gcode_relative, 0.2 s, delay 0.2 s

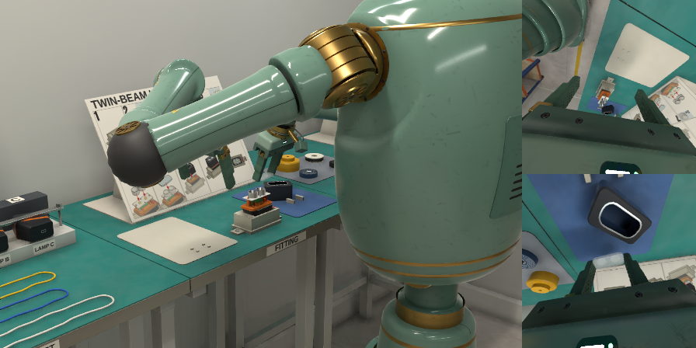R 584 -181 49, 36 3 -93, -9 100 -1, 51. L 395 194 170, 6 -35 -93, 98 17 0, 99. Base. Camera -591 1109 605, 64 -70 -31, -74 -68 0

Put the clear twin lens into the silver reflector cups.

T1 G91 G1 X-24.3 Y30.3 Z14.4 A-0.2 B0.1 C-0.8 S47.8
